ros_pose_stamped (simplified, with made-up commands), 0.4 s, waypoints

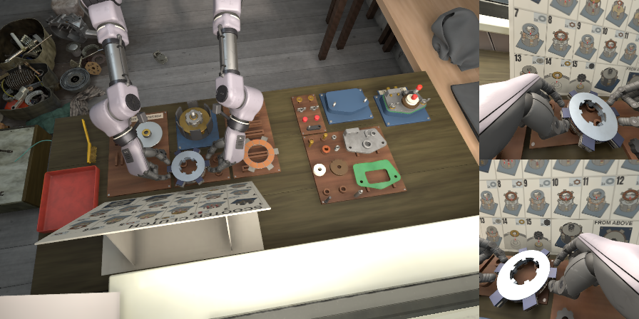R 504 -90 31, 1 58 -82, 98 -17 -11, 18, tips 15 24 125, 22 68 126, 5 45 69, -11 40 62, -27 39 55. L 503 48 29, 2 -69 -73, -98 -17 13, 15, tips 15 -25 124, 22 -66 125, 5 -44 65, -12 -42 58, -28 -39 53. Base. Camera 863 85 814, -41 6 -91, 15 99 0
right_pose: {position: {x: 0.5041, y: -0.0898, z: 0.0311}, orientation: {x: -0.740, y: -0.600, z: -0.197, w: 0.231}}
right_gripper: {position: 0.0176}
right_thumb: {thumb_x: 0.0147, thumb_y: 0.0239, thumb_z: 0.1245}
right_index: {index_x: 0.0224, index_y: 0.0681, index_z: 0.1257}
right_middle: {middle_x: 0.0050, middle_y: 0.0450, middle_z: 0.0689}
right_ring: {ring_x: -0.0114, ring_y: 0.0402, ring_z: 0.0618}
right_little: {little_x: -0.0275, little_y: 0.0393, little_z: 0.0550}
left_pose: {position: {x: 0.5029, y: 0.0482, z: 0.0292}, orientation: {x: 0.725, y: -0.581, z: 0.239, w: 0.282}}
left_gripper: {position: 0.0149}
left_thumb: {thumb_x: 0.0148, thumb_y: -0.0255, thumb_z: 0.1242}
left_index: {index_x: 0.0222, index_y: -0.0664, index_z: 0.1251}
left_middle: {middle_x: 0.0050, middle_y: -0.0443, middle_z: 0.0653}
left_ring: {ring_x: -0.0116, ring_y: -0.0418, ring_z: 0.0577}
left_little: {little_x: -0.0275, little_y: -0.0393, little_z: 0.0530}
base: {forward: 0.0000, left: 0.0000, turn_left: 0.000}

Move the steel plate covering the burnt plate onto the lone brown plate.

right_pose: {position: {x: 0.5044, y: -0.0949, z: 0.0451}, orientation: {x: -0.740, y: -0.600, z: -0.197, w: 0.231}}
right_gripper: {position: 0.0165}
right_thumb: {thumb_x: 0.0144, thumb_y: 0.0243, thumb_z: 0.1245}
right_index: {index_x: 0.0219, index_y: 0.0682, index_z: 0.1257}
right_middle: {middle_x: 0.0050, middle_y: 0.0438, middle_z: 0.0745}
right_ring: {ring_x: -0.0114, ring_y: 0.0402, ring_z: 0.0658}
right_little: {little_x: -0.0275, little_y: 0.0383, little_z: 0.0590}
left_pose: {position: {x: 0.5022, y: 0.0530, z: 0.0433}, orientation: {x: 0.724, y: -0.580, z: 0.242, w: 0.285}}
left_gripper: {position: 0.0164}
left_thumb: {thumb_x: 0.0148, thumb_y: -0.0246, thumb_z: 0.1242}
left_index: {index_x: 0.0221, index_y: -0.0674, index_z: 0.1250}
left_middle: {middle_x: 0.0050, middle_y: -0.0443, middle_z: 0.0726}
left_ring: {ring_x: -0.0115, ring_y: -0.0399, ring_z: 0.0658}
left_little: {little_x: -0.0272, little_y: -0.0381, little_z: 0.0594}
base: {forward: 0.0009, left: 0.0009, turn_left: 0.000}
